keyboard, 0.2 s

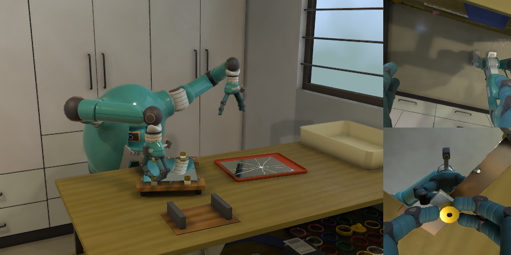R -136 575 1443, 0 100 -1, 75 -1 -66, 18, tips 0 -17 130, 12 15 131, -12 20 131. L 203 469 2120, 0 100 1, -79 0 -61, 126, tips 0 75 145, 12 -74 147, -12 -74 147. Base. Camera 640, 0 26 97, 100 0 0

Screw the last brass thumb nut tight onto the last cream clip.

R> e2 x4 thumb 0 1 -3 index 0 -1 -2 middle 0 -4 -2
